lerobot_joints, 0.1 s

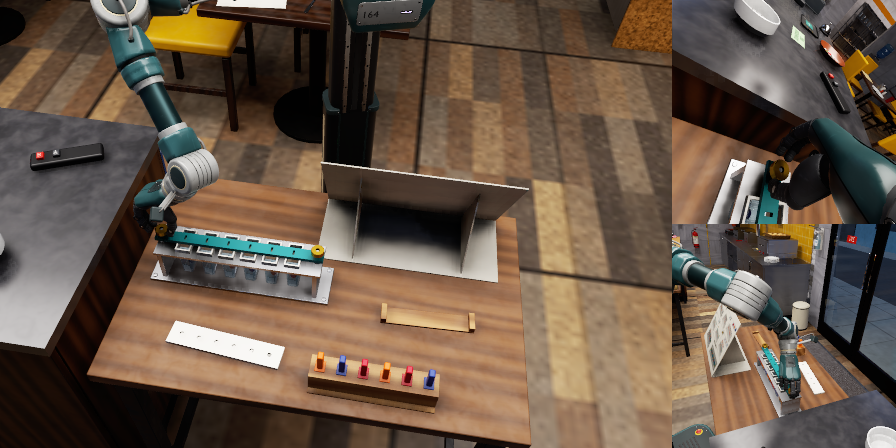R joints 76 79 -117 100 -120 84 -23, 324 -505 129, 0 0 -100, -55 -84 0, 31, tips 15 23 124, 24 70 125, 6 70 125, -10 41 64, -22 40 58. Torso joints 881. Base. Camera 1197 -329 1099, -64 15 -75, 19 98 4
{"j1.pos": 75.7, "j2.pos": 78.7, "j3.pos": -116.7, "j4.pos": 99.7, "j5.pos": -119.9, "j6.pos": 84.1, "j7.pos": -23.5, "grip.pos": 33, "thumb_x.pos": 15.2, "thumb_y.pos": 23.3, "thumb_z.pos": 124.3, "index_x.pos": 23.8, "index_y.pos": 70.0, "index_z.pos": 125.2, "middle_x.pos": 6.2, "middle_y.pos": 69.6, "middle_z.pos": 125.4, "ring_x.pos": -10.0, "ring_y.pos": 41.0, "ring_z.pos": 64.4, "little_x.pos": -21.7, "little_y.pos": 39.6, "little_z.pos": 58.2, "t1.pos": 881.2, "forward.pos": 0.0, "left.pos": 0.0, "turn_left.pos": 0.0}

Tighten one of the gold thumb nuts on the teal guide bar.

{"j1.pos": 74.2, "j2.pos": 85.0, "j3.pos": -118.7, "j4.pos": 109.0, "j5.pos": -140.1, "j6.pos": 75.2, "j7.pos": -39.1, "grip.pos": 33, "thumb_x.pos": 15.4, "thumb_y.pos": 23.4, "thumb_z.pos": 124.4, "index_x.pos": 23.9, "index_y.pos": 69.6, "index_z.pos": 125.0, "middle_x.pos": 6.2, "middle_y.pos": 69.2, "middle_z.pos": 125.4, "ring_x.pos": -10.1, "ring_y.pos": 41.0, "ring_z.pos": 64.5, "little_x.pos": -21.6, "little_y.pos": 39.7, "little_z.pos": 58.1, "t1.pos": 881.2, "forward.pos": 0.1, "left.pos": 0.0, "turn_left.pos": 0.0}
